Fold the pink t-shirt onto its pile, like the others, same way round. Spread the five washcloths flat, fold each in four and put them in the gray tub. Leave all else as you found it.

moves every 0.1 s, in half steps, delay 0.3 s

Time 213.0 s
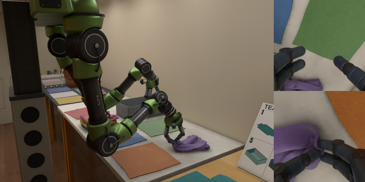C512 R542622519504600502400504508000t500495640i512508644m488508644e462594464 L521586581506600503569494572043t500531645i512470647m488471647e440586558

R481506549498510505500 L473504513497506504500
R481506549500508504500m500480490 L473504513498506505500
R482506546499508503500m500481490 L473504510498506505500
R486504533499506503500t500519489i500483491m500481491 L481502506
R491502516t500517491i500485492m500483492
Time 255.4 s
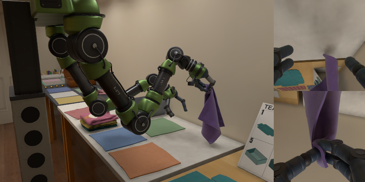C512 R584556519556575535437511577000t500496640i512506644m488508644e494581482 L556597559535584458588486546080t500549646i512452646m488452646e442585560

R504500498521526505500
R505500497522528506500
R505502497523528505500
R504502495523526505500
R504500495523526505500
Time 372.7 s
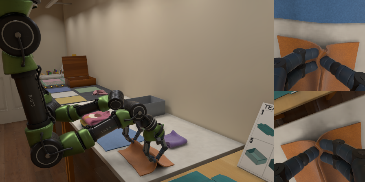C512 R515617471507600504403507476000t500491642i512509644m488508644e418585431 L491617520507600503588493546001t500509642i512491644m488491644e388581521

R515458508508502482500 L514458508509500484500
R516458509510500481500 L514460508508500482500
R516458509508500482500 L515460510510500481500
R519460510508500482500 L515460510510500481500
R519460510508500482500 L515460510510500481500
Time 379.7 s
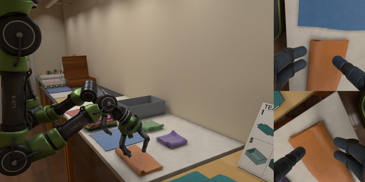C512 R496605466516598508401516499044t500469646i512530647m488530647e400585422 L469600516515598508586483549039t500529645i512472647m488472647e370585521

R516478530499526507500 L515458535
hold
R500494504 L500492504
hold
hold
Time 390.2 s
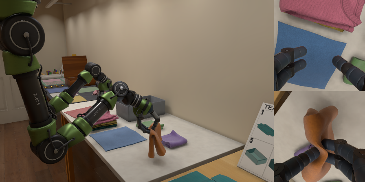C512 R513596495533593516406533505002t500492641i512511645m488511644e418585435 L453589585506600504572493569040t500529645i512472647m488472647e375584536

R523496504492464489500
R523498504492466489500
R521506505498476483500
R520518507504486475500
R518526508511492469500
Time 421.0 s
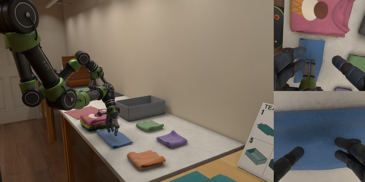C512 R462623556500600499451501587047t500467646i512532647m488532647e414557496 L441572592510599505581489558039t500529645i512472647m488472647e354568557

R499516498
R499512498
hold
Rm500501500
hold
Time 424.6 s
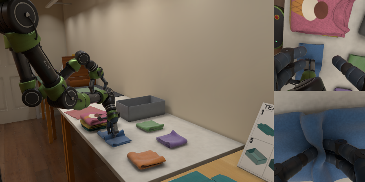C512 R462629556500600500451500587004t500490642i512511644m488512644e414556496 L441572592510599505581489558039t500529645i512472647m488472647e354568557

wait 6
R500488496502498495500 L494498506500498500500
R499472494506498490500 L489498513500496500500
R499458494508496486500 L483498519500494500500
R496450493508496485500 L481498519500494500500
R497450495508496485500 L481498519502494499500
R497450495507496483500 L482498521501494497500
R499452494508496485500 L484498520501494497500
R500452496508494485500 L484498520499494498500
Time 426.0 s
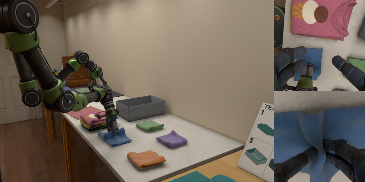C512 R463622556508600504449500586004t500490642i512511644m488511644e410560490 L438572596510599505579489560039t500529645i512472647m488472647e353568557

R506456494504486486500 L486498517500494500500
R512460493500476487500m500480490 L488498511
R516462491496470489500 L490498507502496499500
R519462492494466489500 L492498507502496499500
R518462490494466489500 L490498507501496497500
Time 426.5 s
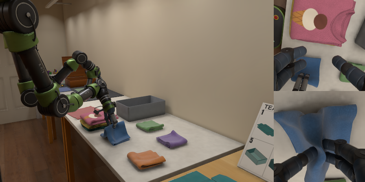C512 R463612555519598510444502583004t500490642i512511644m488511644e407562485 L435571600511599505576489564039t500529645i512472647m488472647e352568557

R519464492494466489500 L490498507
R519464492496466489500 L490500507499496498500
R519464492496466489500 L490500507
R518462490496466489500 L489500506500496500500
R519464492494466489500 L491498505502496499500
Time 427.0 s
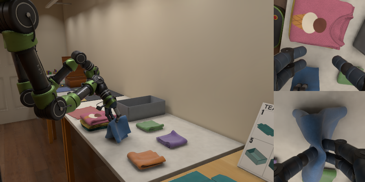C512 R468604554523597511426510566004t500490641i512511644m488511644e405564481 L434571602512599506575487565039t500529645i512472647m488472647e350568557

R519474494493466488500
R520486498492466489500 L496498502
R521494500492464489500
R522496502490464490500
R522496502490464490500
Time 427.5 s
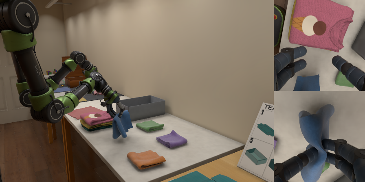C512 R472597553528595514413519545003t500491641i512511644m488511644e403565477 L432571604512599506573487567039t500529645i512472647m488472647e350568557

R522496502490464490500
R521496500490464490500t500522487
R521496500490464490500i500480490m500480490
R521496500492462489500
R520496503492462489500
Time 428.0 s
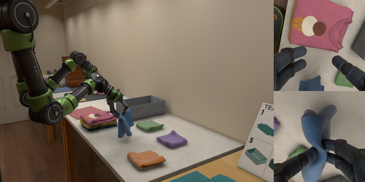C512 R477597553531594514406528519003t500491641i512511644m488511644e403566474 L432571604512599506573487568039t500529645i512472647m488472647e350568557

R522494502492464489500
R522494502490464490500
R521496500490464490500
R521496500490464490500
R521496500492464489500
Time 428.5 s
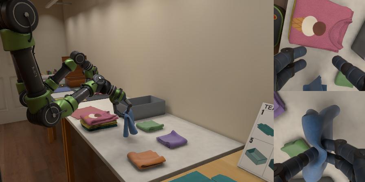C512 R482596554534593516407535491003t500491641i512511644m488511644e402567471 L432571604512599506573487568039t500529645i512472647m488472647e350568557

R520496503492466489500
R518504504496474484500
R516510505502484478500
R514518504509492475500
R515518506512496475500
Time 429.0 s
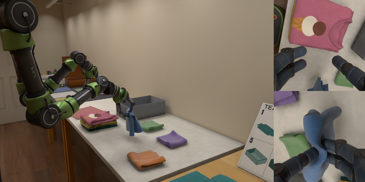C512 R486595555536591519416540465003t500491641i512511644m488511644e402567468 L432571604512599506573487568039t500529645i512472647m488472647e350568557

R513520507512496475500
R510520506512496475500
R496526497509496479500i500480491
R481532490507498483500
R469536485506498485500m500480491
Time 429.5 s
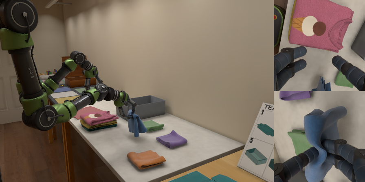C512 R490599557550583526426556463003t500491641i512511644m488511644e400568465 L432571604512599506573487568039t500529645i512472647m488472647e350568557

R465538482507500487500
R464536481
R462536480t500523487
R461532478
R461534478
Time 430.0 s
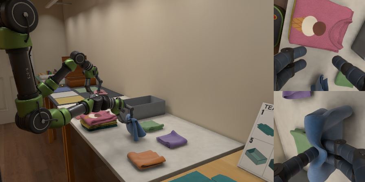C512 R486606555559575531433566466003t500491642i512511644m488510644e395568458 L432571604512599506573487568039t500529645i512472647m488472647e350568557

R461532478
R459532479m500480490
R461530478
R461528478498500501500
R462526480497498504500
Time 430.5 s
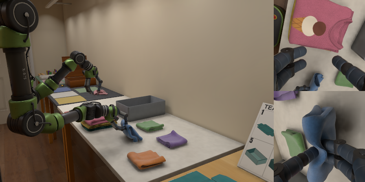C512 R478614550559574531434567466003t500491642i512510644m488510644e391569452 L432571604512599506573487568039t500529645i512472647m488472647e350568557

R461526478
R459526479497500504500
R462524480
R474518485499500503500
R486508492i500480490
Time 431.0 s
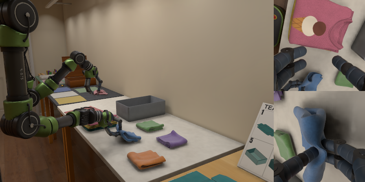C512 R470620546558576530433566465003t500491642i512511644m488510644e389568447 L432571604512599506573487568039t500529645i512472647m488472647e350568557

hold
hold
hold
R494504497498500501500
R487508493497500504500i500480491
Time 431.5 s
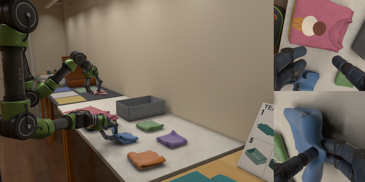C512 R466623544557577530432564465003t500491642i512511644m488510644e388568445 L432571604512599506573487568039t500529645i512472647m488472647e350568557

R481510490t500517492i500486494m500485494
R481510490497500504500t500503499i500497499m500498499
R485506492497500504500t500492503i500506502m500506502
R490502494497500504500t500489504i500509502m500509502
R494498497498500505500t500488503i500509501m500509501
R496496497t500491502i500507501
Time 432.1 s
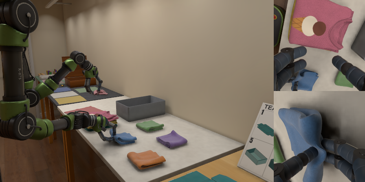C512 R463625542555579528430562464007t500489643i512513645m488513645e388568443 L432571604512599506573487568039t500529645i512472647m488472647e350568557

R496496497497500504500t500495500i500504500m500504500
R495496496497500504500t500497500i500503500m500503500
R494496497497500504500m500503500
R493496495497500504500t500498500i500502500
R485496494498500505500
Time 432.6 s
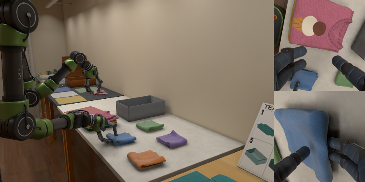C512 R462625542552581527428559463029t500476646i512522647m488522647e388568443 L432571604512599506573487568039t500529645i512472647m488472647e350568557

R478494489497500506500i500502500m500501500
R472494486498500508500m500501500
R470494482495500507500t500499500m500501500
R470494482495500507500
R471494484495500507500i500501500m500501500
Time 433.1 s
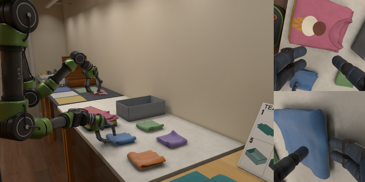C512 R459624540549583526426555462033t500474646i512525647m488524647e387567441 L432571604512599506573487568039t500529645i512472647m488472647e350568557

R471496484498500508500
R472492486496500509500t500499500i500501500m500502500
R484476488495500512500i500501500
R498458492491500516500t500498500i500502500
R508446493490500519500
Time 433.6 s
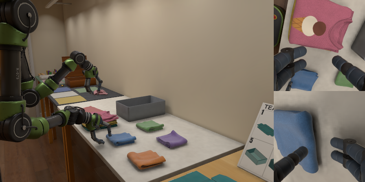C512 R452623537544587523423550460035t500473646i512526647m488526647e387567437 L432571604512599506573487568039t500529645i512472647m488472647e350568557

R511440494489500522500m500501500
R511440494489500522500
R513440495490500519500
R522440495491498516500
R536440492492498514500
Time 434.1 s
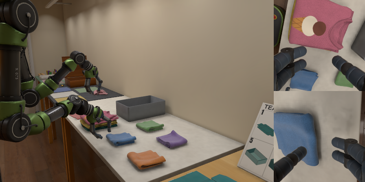C512 R453613535532593517417536457039t500471646i512528647m488527647e386567439 L432571604512599506573487568039t500529645i512472647m488472647e350568557

R545440491493498513500
R549440489492498511500
R551440488494498510500
R552440490494498510500
R552440490494498510500
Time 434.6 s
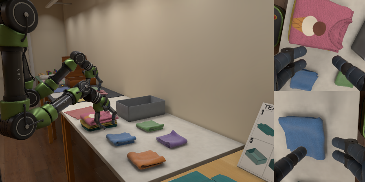C512 R460600534521597511414524454039t500471646i512528647m488528647e388568448 L432571604512599506573487568039t500529645i512472647m488472647e350568557

R552440490492498511500
R549440489492498511500
R547444490494498510500
R532460492497498506500
R518478495
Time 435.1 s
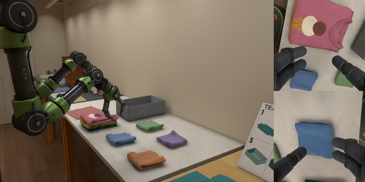C512 R472588532513599507413514452039t500471646i512528647m488528647e397568459 L432571604512599506573487568039t500529645i512472647m488472647e350568557

hold
hold
hold
hold
B500502500
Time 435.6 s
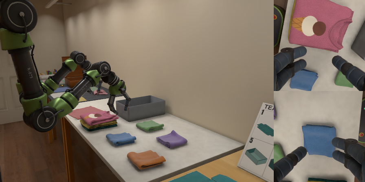C512 R476583531510599505414511451039t500471646i512528647m488528647e401568464 L432571604512599506573487568039t500529645i512472647m488472647e350568557

B500507500
B500514500
R495498503 B500522500
B500530500
R494498506498500501500 B500537500
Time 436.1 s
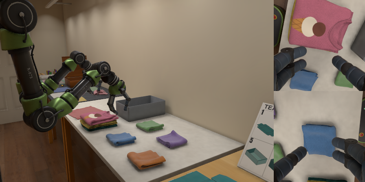C512 R475583533510599506413511451039t500471646i512528647m488528647e400568466 L431571606512599507573487567039t500529645i512472647m488472647e348568559

B499543501
B499548501
B500553500
B500558500
B499562501
